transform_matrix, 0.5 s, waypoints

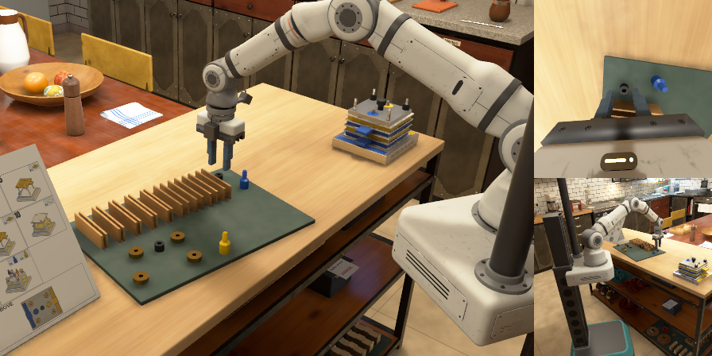R 623 394 58, 1 0 -100, -84 -55 -1, 34. Base. Camera -692 854 775, 80 -36 -48, -38 -92 5
matrix: 0.547 -0.837 0.010 0.623 -0.837 -0.547 0.005 0.394 0.001 -0.011 -1.000 0.058; gripper: 0.034
base: 0.000 0.000 0.000

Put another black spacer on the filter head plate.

matrix: 0.547 -0.837 0.009 0.619 -0.837 -0.547 0.004 0.395 0.001 -0.010 -1.000 0.025
